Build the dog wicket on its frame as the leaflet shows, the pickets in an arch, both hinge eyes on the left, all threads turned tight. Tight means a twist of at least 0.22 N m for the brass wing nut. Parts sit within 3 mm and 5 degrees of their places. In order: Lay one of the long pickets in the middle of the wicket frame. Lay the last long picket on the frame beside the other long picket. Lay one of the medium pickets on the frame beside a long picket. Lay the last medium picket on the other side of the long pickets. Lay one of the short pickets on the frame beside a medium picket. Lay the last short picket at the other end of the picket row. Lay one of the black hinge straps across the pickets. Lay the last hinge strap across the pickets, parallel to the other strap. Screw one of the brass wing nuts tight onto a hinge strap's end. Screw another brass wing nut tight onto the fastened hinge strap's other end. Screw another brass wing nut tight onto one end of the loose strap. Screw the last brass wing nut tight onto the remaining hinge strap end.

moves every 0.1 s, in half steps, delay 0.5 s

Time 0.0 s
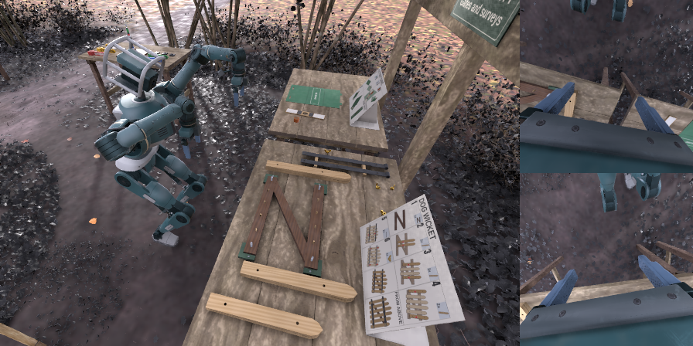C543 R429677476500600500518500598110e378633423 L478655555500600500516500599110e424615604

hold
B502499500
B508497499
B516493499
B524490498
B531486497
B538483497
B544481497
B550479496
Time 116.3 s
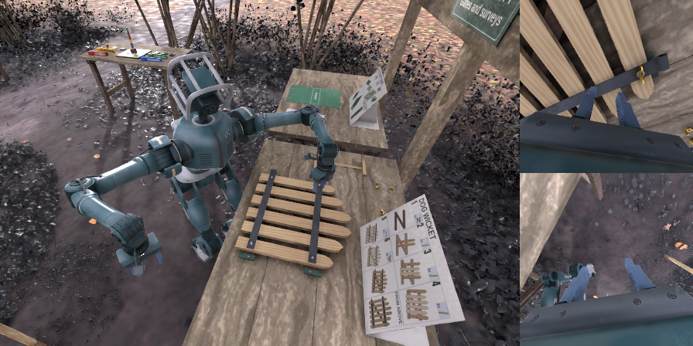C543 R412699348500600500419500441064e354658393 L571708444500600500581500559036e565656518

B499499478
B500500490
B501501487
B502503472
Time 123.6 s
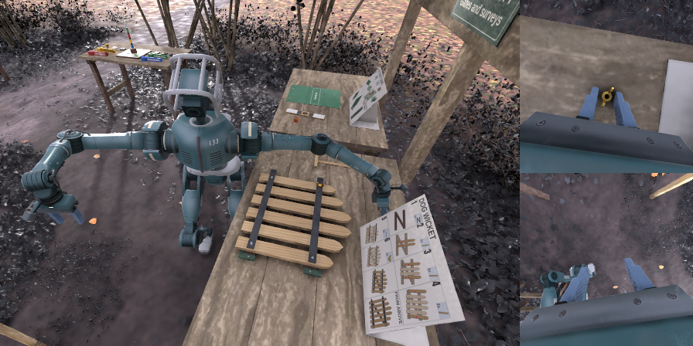C543 R329699391500600500400500500064e310658461 L650730432536593489467501405025e574674487

L500474500
L500444500
L498414499
L489402502
L456422510e498516531
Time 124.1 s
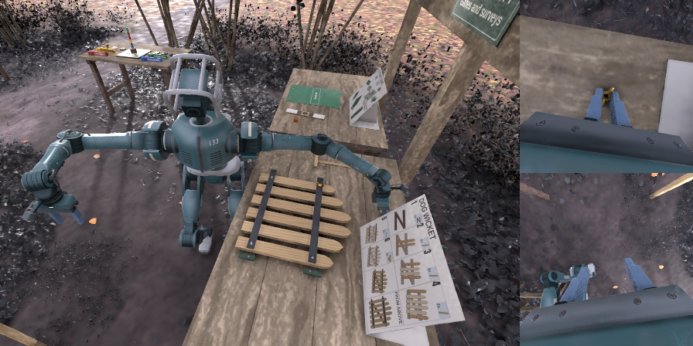C543 R329699391500600500400500500064e310658461 L650730432536593488467501406015e574674487

L423452520e494540561
L402476528e491544575
L387492527e485542575
L381502521e483538564
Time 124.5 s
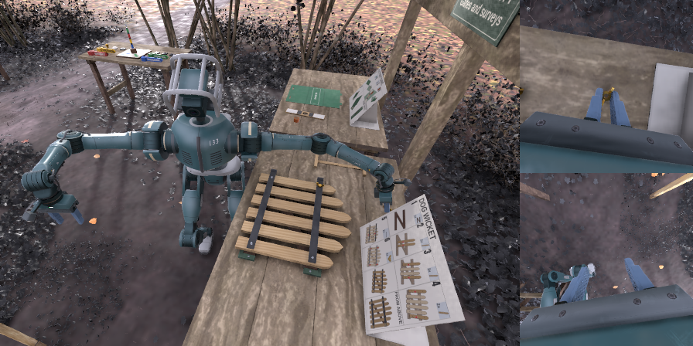C543 R329699391500600500400500500064e310658461 L650720432535593488467500406015e574673487

L380504506e486530542
L388504475
L400504441
L410502417
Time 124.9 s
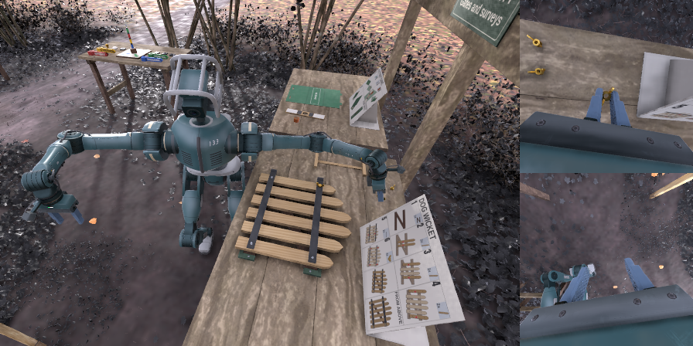C543 R329699391500600500400500500064e310658461 L636707435536592488467500406015e573679499

L417502408
L420502405
L423502404
L425500405
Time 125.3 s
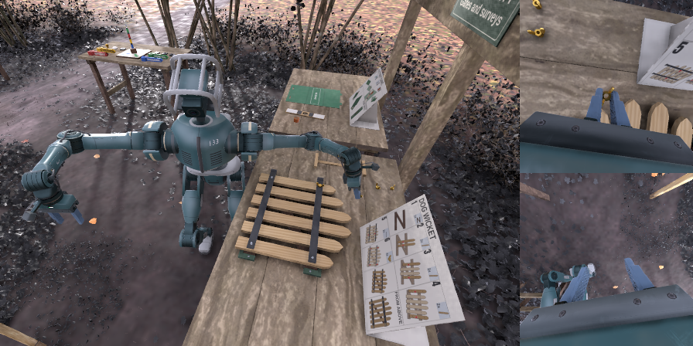C543 R329699391500600500400500500064e310658461 L611707435536592488467500405015e571685508

L425500405
L425500405
L425500405e479458402
L422498406e470456403
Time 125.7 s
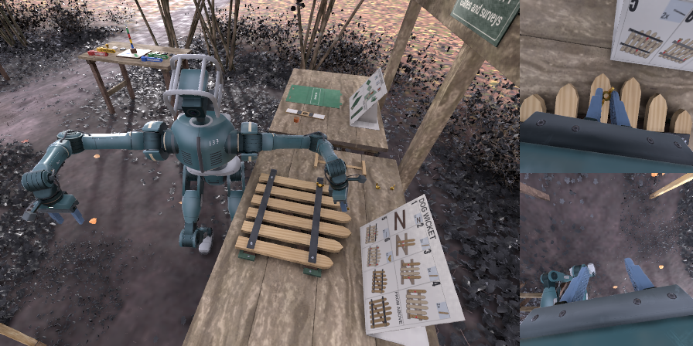C543 R329699391500600500400500500064e310658461 L593707416536593489467501405015e574677495

L424498407
L434510416
L445524431
L466538457
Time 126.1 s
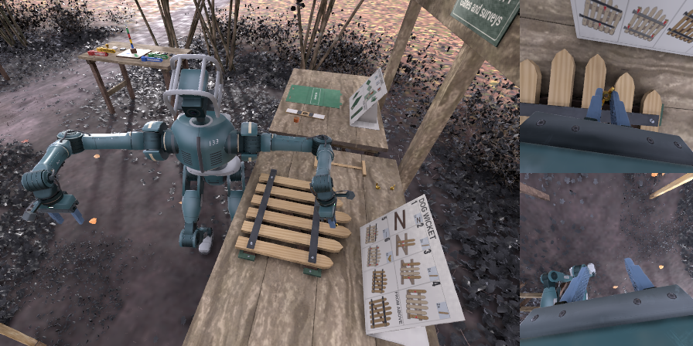C543 R329699391500600500400500500064e310658461 L577707396536593489468501405015e573668474

L487546483
L501534498
L501514503
hold
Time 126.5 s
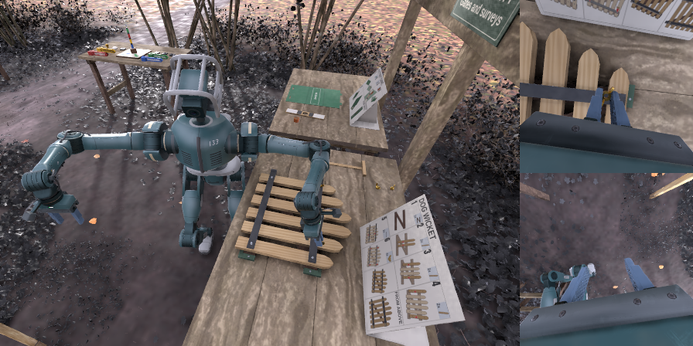C543 R329699391500600500400500500064e310658461 L561708376536593489468501405015e565660453

hold
hold
L502500501
L504502499
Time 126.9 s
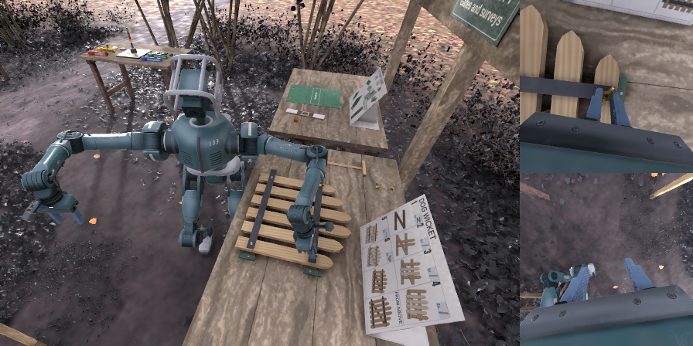C543 R329699391500600500400500500064e310658461 L557716370536593488467501405015e562662447

L504504499
L502508501
L500510500
L500510500
L500508500
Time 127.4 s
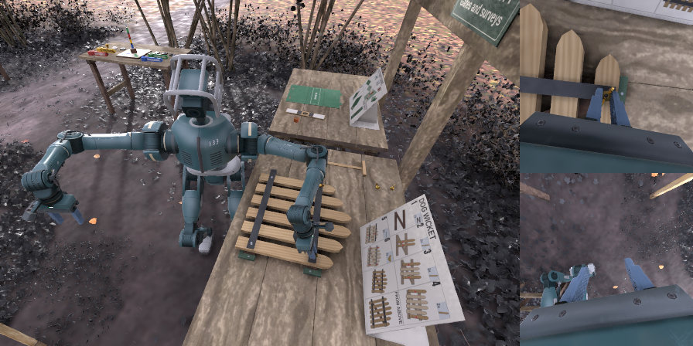C543 R329699391500600500400500500064e310658461 L557716371536593488467500405015e562662448

L500508500500502500500
L500506500500522500500
L500506500500548500500
L500500500500486500500
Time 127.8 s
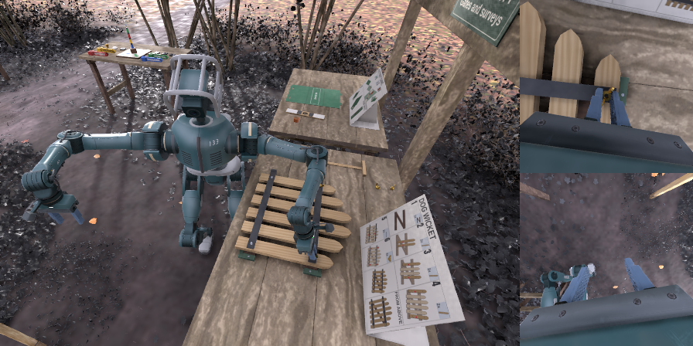C543 R329699391500600500400500500064e310658461 L557718371536593488467500405015e562662448

hold
hold
hold
hold
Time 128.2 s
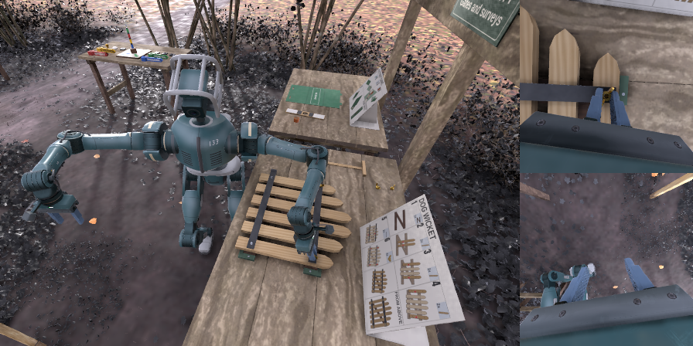C543 R329699391500600500400500500064e310658461 L557719370534593484457500410015e563663449

hold
L503500499500548500500
L504498495500594500500
L503498492500608500500e529508556
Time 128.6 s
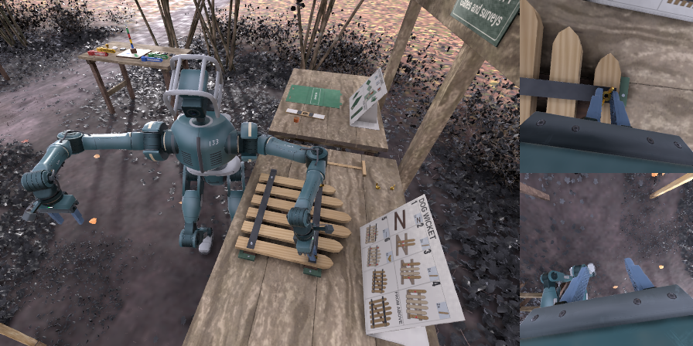C543 R329699391500600500400500500064e310658461 L557719370536593488467500406015e562663448

L503498491498602499500
L503496491498596499500
L504494489496584499500
L504492489496550499500
L506490489
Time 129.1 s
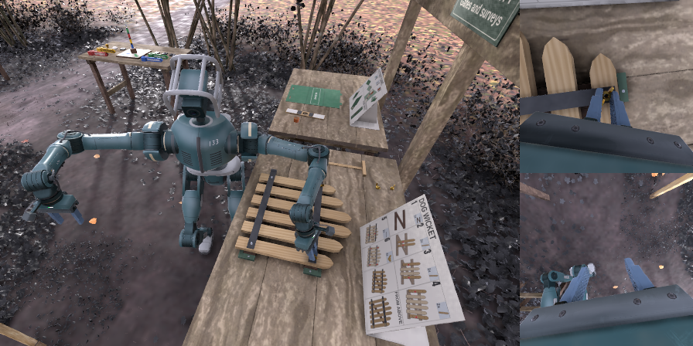C543 R329699391500600500400500500064e310658461 L557719370529593477438500422015e565665453

L506490489494502498500
hold
hold
L500500500500500500500
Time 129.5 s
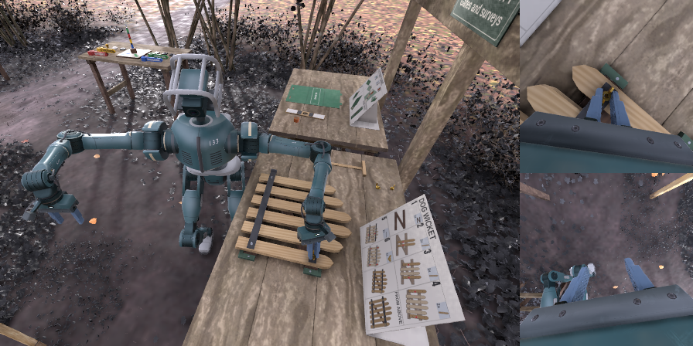C543 R329699391500600500400500500064e310658461 L557719370507593465402500481015e569667462

hold
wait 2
L501500498500500500521
hold
hold
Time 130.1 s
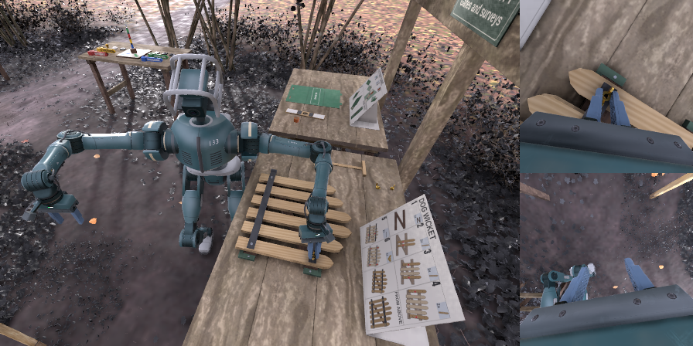C543 R329699391500600500400500500064e310658461 L557719370503594465401500489015e570667463

hold
hold
hold
L501498498504498499500
L504492495521498501500
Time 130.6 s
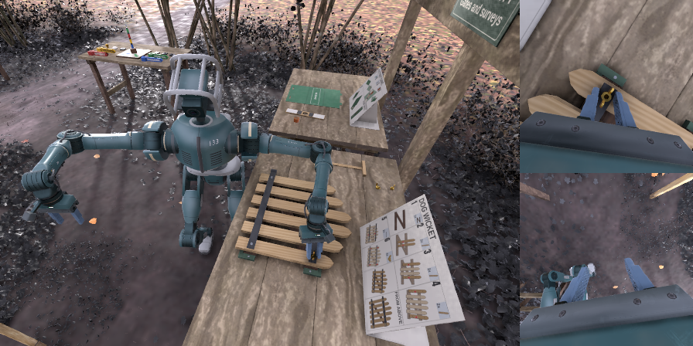C543 R329699391500600500400500500064e310658461 L557719370504593465401500489032e570667462

L504486495539500503500
L501486498547500503500
L499490504541500503500
L502496507522500503500
L504500512
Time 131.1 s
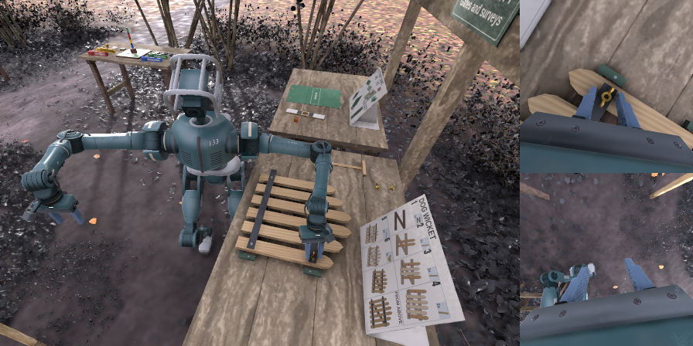C543 R329699391500600500400500500064e310658461 L557719370504594466401500488036e569667462

L506502519
L509500524
L518500529
L530500525
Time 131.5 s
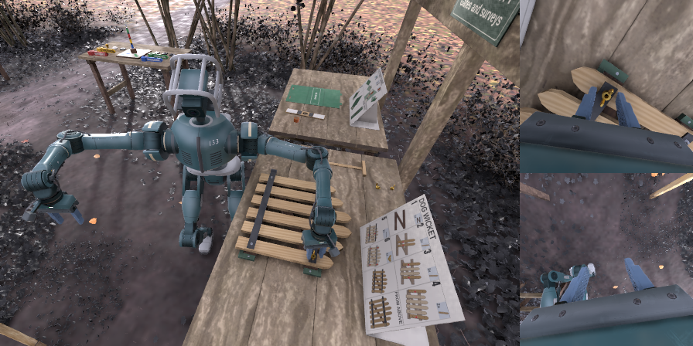C543 R329699391500600500400500500064e310658461 L557717369502600495401501488036e562663447

L537500508
L540500488
L536502470
L521500456501500498500
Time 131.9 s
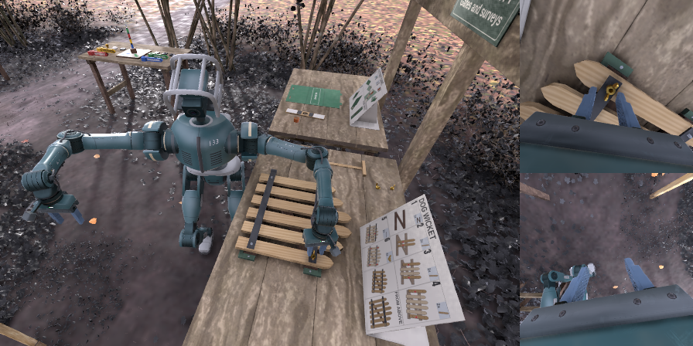C543 R329699391500600500400500500064e310658461 L559717373501600498401501488036e563663449

L501500448
L484500452
L470500469
L461500489
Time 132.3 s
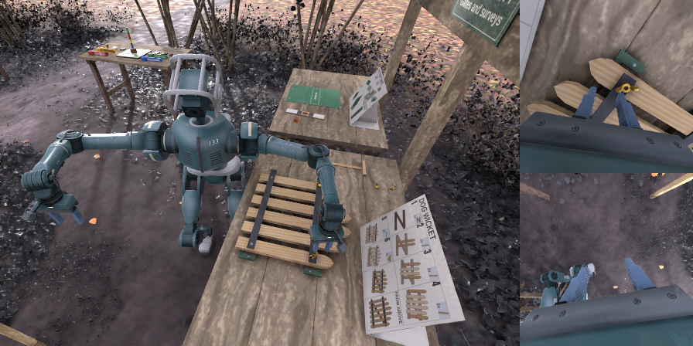C543 R329699391500600500400500500064e310658461 L565716375501600498401500488036e564664451

L462500512
L470500532e523490531
L485502545
L493502544
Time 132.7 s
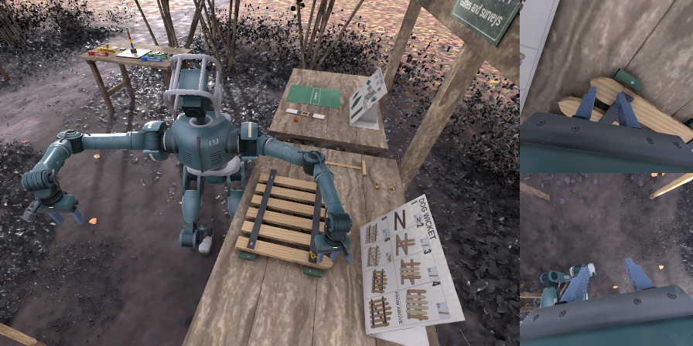C543 R329699391500600500400500500064e310658461 L567717366501600498401501488036e558664441

L498502525
hold
L500500500
hold
